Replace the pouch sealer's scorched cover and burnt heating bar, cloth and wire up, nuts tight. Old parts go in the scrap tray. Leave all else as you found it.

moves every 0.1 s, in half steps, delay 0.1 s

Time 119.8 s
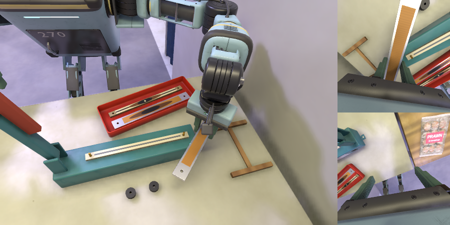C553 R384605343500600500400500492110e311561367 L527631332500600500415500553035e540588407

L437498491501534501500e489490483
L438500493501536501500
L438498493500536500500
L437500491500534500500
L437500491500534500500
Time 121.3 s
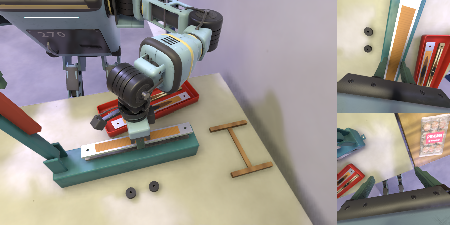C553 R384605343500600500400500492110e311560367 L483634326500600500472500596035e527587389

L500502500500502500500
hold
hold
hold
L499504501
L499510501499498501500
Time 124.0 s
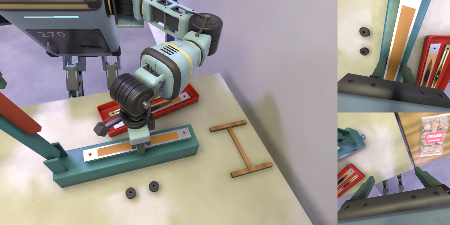C553 R384605343500600500400500492110e311560367 L483641327500600500472500596044e527591389

hold
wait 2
L500488500500490500500
L499476496500480500500
L495474472500470500500
L490478443500464500503
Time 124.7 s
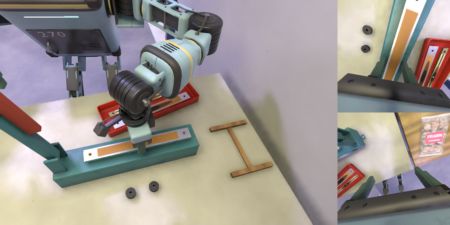C553 R384605343500600500400500492110e311560367 L483638326499600500463500593045e527590389

L485488415499462499500e436486447
L484498402499462499500
L484514405499464499500
L487532416499466499500
L493552443499466499500
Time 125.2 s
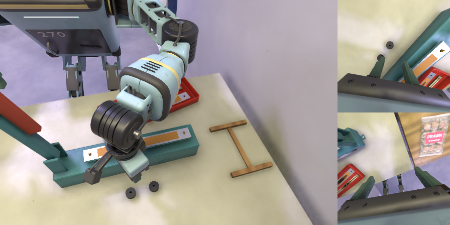C553 R384605343500600500400500492110e311560367 L479637302499600500433499574048e509588375

L496570473499464499500
L500564492499466499500
L499542499499474499500
L500520500499484499500
L501510501500494500500
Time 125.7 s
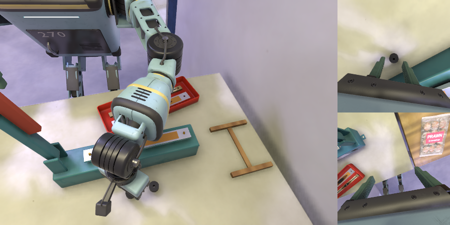C553 R384605343500600500400500492110e311561367 L478651297500600500414500552048e499596370

hold
hold
hold
L499508499500488500497e497496500
L499516499500474500495
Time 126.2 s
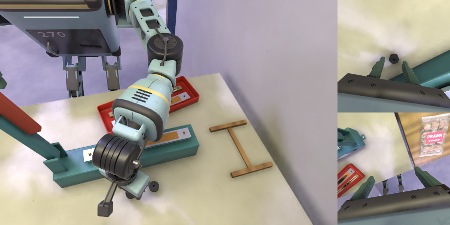C553 R384605343500600500400500492110e311561367 L478652297500600500413500550048e499596370

L500522500499470501500
L501526501499470501500
L501524499500470500500
L499520499500472500500
L499512501500482500500
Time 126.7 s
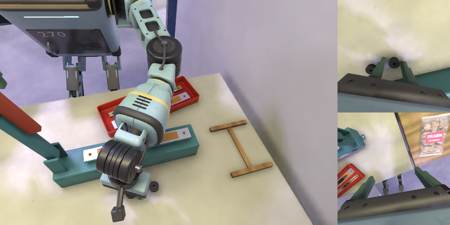C553 R384605343500600500400500492110e311560367 L479658296500600500403500523043e499599370

L501502501
hold
L500500500500500500460
L500500500500500500460
L500500500500500500465
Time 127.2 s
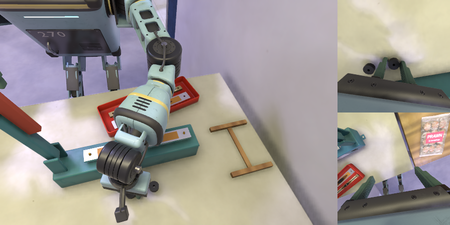C553 R384605343500600500400500492110e311560367 L478659297500600500402500518029e499599370

hold
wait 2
L500490500499492499500
L500478500499482499500
L501458499500474500500
L499440499500468500500
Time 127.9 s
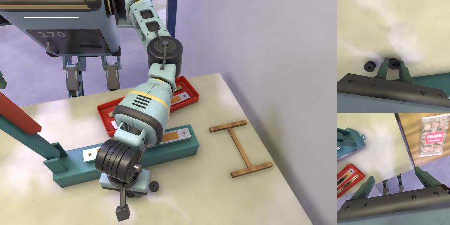C553 R384605343500600500400500492110e311560367 L479657297500600500401500511028e500598370

L499428499500464500500e499460501
L500424500500464500500e497456500
L496422504500464500500
L488424508500464500500
L475432518500466500500
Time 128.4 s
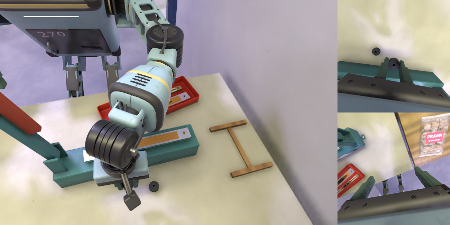C553 R384605343500600500400500492110e311560367 L478638297500600500402500478028e499588370

L460446530500466500500
L448464538500464500500
L439482544501464501500e513486507
L436494546501466501500e510492507
L436500546500466500500e505494506
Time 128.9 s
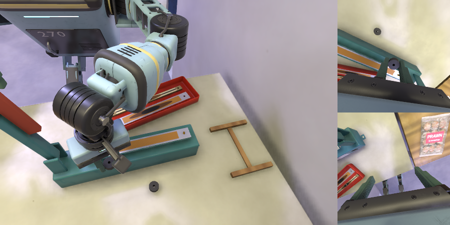C553 R384605343500600500400500492110e311560367 L467625305500600500415500448028e502582372

L441500542499464501500
L445498538500464503500
L460500527501470501500
L475502518500478500500
L488500508500488500500
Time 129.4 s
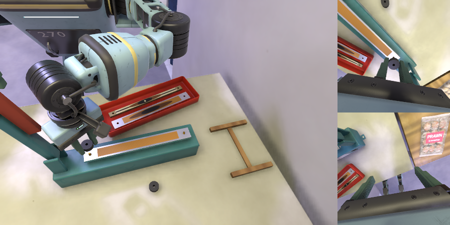C553 R384605343500600500400500492110e311560367 L452625316500600500435500424028e502581373

hold
hold
hold
hold
L500508500
L500518500
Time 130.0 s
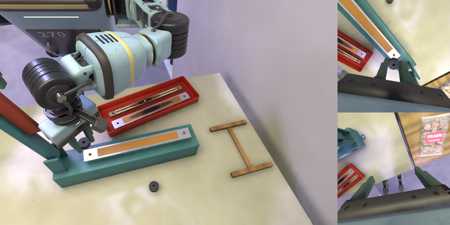C553 R384605343500600500400500492110e311560367 L450625317500600500440500420028e502581372

L500528500
L501534499
L499536499
L499532499
L500522500
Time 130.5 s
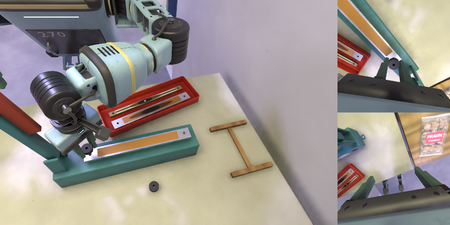C553 R384605343500600500400500492110e311560367 L450633317500600500440500420028e502585372

L500514500500502500500
L500508500500512500500
L500506500500526500500e500498500
L500508500500534500500
L500506500500536500500
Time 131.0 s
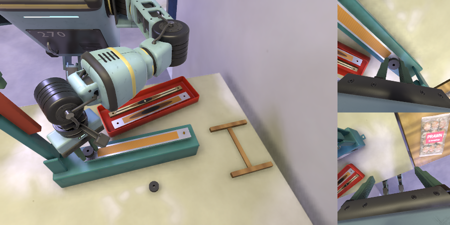C553 R384604343500600500400500492110e311560367 L450637317500600500430500429028e503587372

L501504501500538500500
L501504501500546500500
L501504501500570500500e500498500
L501504501500596500500
L501504501501606499500
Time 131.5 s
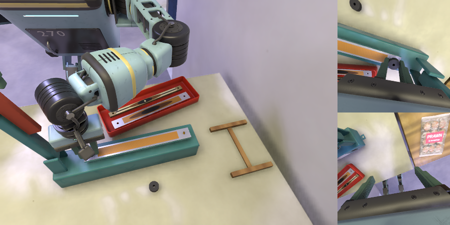C553 R384604343500600500400500492110e311560367 L450637317500600500404500474028e503587372

L503504500501608499500
L503504500501608499500
L503504500501608499500e499498499
L503504500501608499500
L503504500501610499500
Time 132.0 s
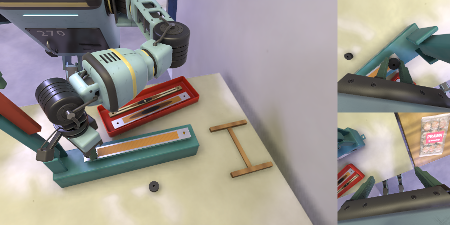C553 R383605343500600500400500492110e311560367 L450637317499600499427500568028e503588372

L503504500501610499500
L503504500501608499500e497500497
L503504500503608497500
L503504500502608496500
L503504500501608499500e500502500
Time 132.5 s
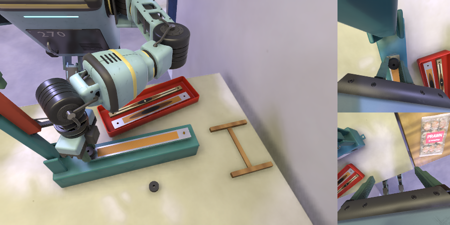C553 R383605343500600500400500492110e311561367 L450637317499600500521501598028e503589372

L501504499501608499500
L501504499501608499500
L501504499501608499500e497498500
L501504499501608499500
L501504499501608499500
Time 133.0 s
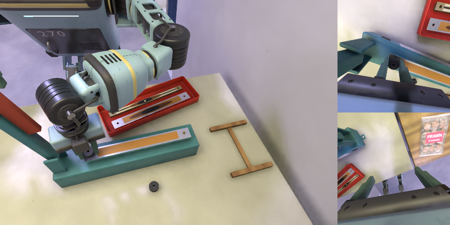C553 R384604343500600500400500492110e311560367 L450637317499600500594501533028e503590372

L501504499500610497500
L501504499500604497500
L501504499500580497500e499496499
L501504499500554497500
L501504499500528497500
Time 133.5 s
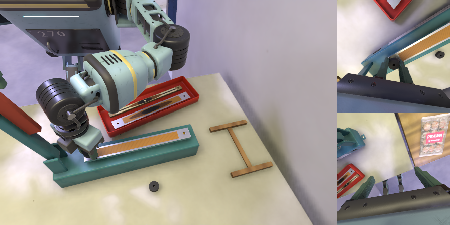C553 R384605343500600500400500492110e311560367 L450637317499600500585501448028e503590372

hold
hold
L501504499500496497510
L501504499500490497500
L501504499500468497500
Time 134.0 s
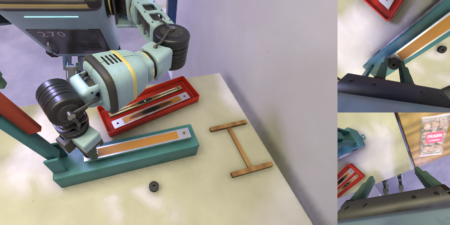C553 R384604343500600500400500492110e311560367 L450637317499600500582501443036e503590372

L500500500499442499500
L500498500499418499500e501496501
L500498500500400500500
L500498500500392500500
L500500500500390500500e501496501
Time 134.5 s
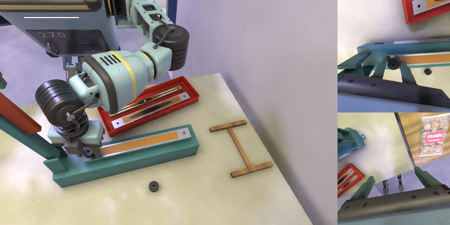C553 R384605343500600500400500492110e311561367 L450637317500600500600500509038e503590372

L500500500499388499500
L500498500499390499500
L499500501499390501500e500492500
L500502500499390501500
L500498500500390500500
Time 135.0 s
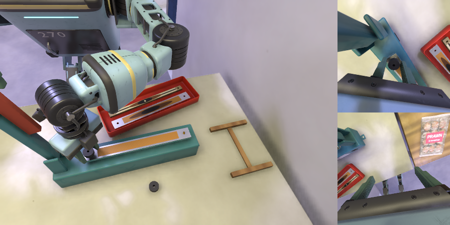C553 R384604343500600500400500492110e311561367 L450637317500600500542500591038e503589372

L500502500500390500500
L500500500499390499500e501498501
L501500501500388500500
L500498500500388500500e501494501
L500500500500390500500
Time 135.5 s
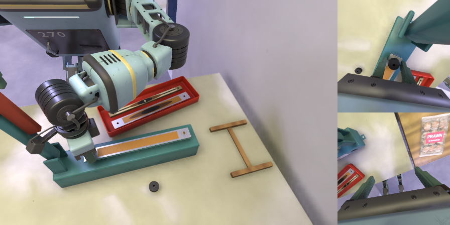C553 R384605343500600500400500492110e311561367 L450637317500600500443500582038e503589372

L500500500499390499500
L500498500497390500500e503494503
L500500500499390501500
L500500500499390501500e500494500
L500504500500390500500
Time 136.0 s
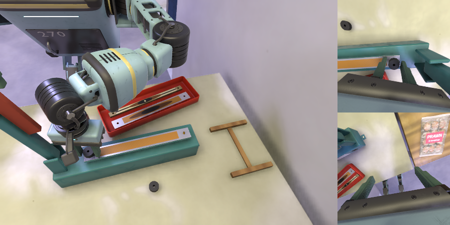C553 R384604343500600500400500492110e311560367 L450637317500600500400500492038e503588372

L500498500500394500500
L500500500500408500500e501496501
L500500500500430500500
L500498500500462500500
L500498500499488501500
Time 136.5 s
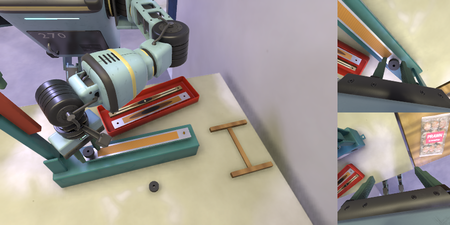C553 R384605343500600500400500492110e312561367 L450637317500600500438500422038e503587372

L500502500500498500500
L500500500500500500462
L500500500
hold
hold
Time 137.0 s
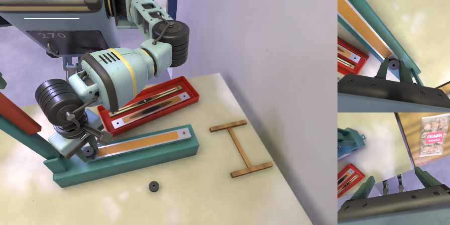C553 R384605343500600500400500492110e312561367 L450637317500600500440500420028e503587372

L500500500500504500500
L500500500500530500500
L500500500500560500500
L500500500500586500500e501500501
L500500500500602500500
L501500501501608499500
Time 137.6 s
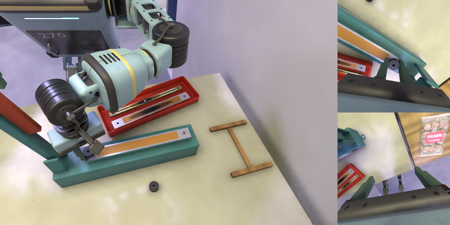C553 R384605343500600500400500492110e311561367 L450637317500600500413500451028e503588372

L501500501501610499500e501502501
L501500501501610499500
L501500501501610499500e500500500
L501500501501610499500
L501500501501610499500e496498498
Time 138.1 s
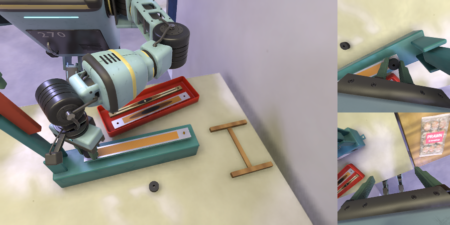C553 R383605343500600500400500492110e311561367 L450637317499600500413500549028e503589372

L503500500501610499500
L503500500501610499500
L503500500501610499500
L503500500501610499500e497498497
L503500500500610497500
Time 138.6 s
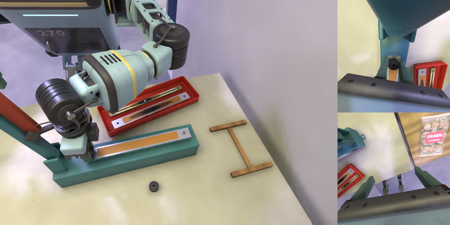C553 R383605343500600500400500492110e311560367 L450637317499600500499500600028e503590372

L503500500500610497500
L503500500500610497500e500498500
L504500499500610497500
L503500497500610497500
L503500497500610497500e494496497
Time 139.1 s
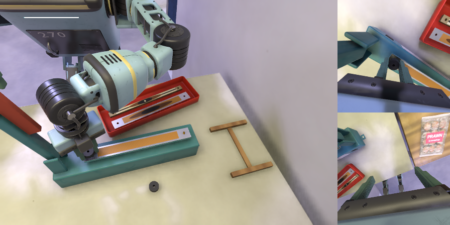C553 R384605343500600500400500492110e311561367 L450637317499600500586501552028e503590372

L501500499500610497500
L501500499500608497500
L501500499500594497500
L501500499500574497500e494494497
L501500499500542497500
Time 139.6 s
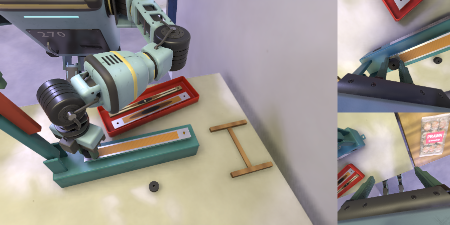C553 R384605343500600500400500492110e311560367 L450637317499600500590501457028e503591372

hold
L501500499500502497500
hold
hold
L501500499499496499510
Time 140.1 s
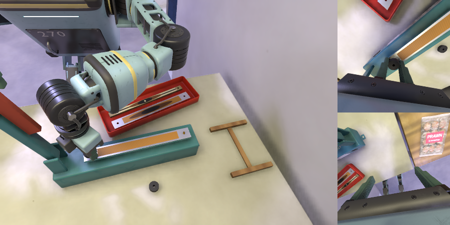C553 R384605343500600500400500492110e311560367 L450637317499600500580501440028e503590372

L501500499499490499500
L500500500500468497500
L497500500500442497500
L499500499499416499500
L500500500500398500500e500496500
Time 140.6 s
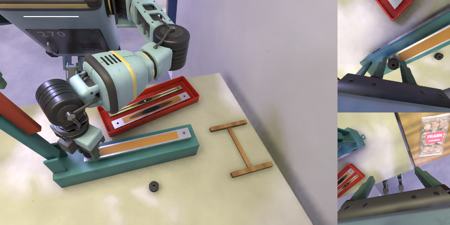C553 R384605343500600500400500492110e311560367 L450637317500600500592500461038e503590372

L501500501500392500500
L500500500500390500500
L500500500499390501500e499494499
L500500500499390499500
L500500500499390499500
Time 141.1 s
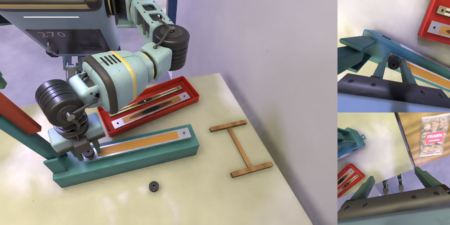C553 R384604343500600500400500492110e311560367 L450638317500600500582500557038e503590372

L499502501500390500500e500500500
L500500500499390501500
L500500500499390501500
L500500500500390500500e501496501
L500500500500390500500
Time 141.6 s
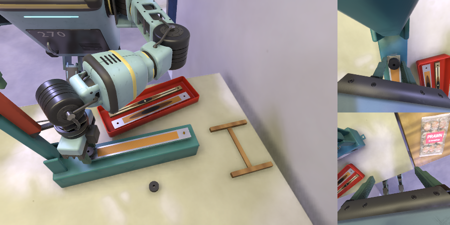C553 R384605343500600500400500492110e311560367 L450637317500600500492500600038e503590372

L500498500500390500500
L500498500500390500500e501496501
L500500500500390500500
L500500500499390499500e497494500
L500500500499388499500
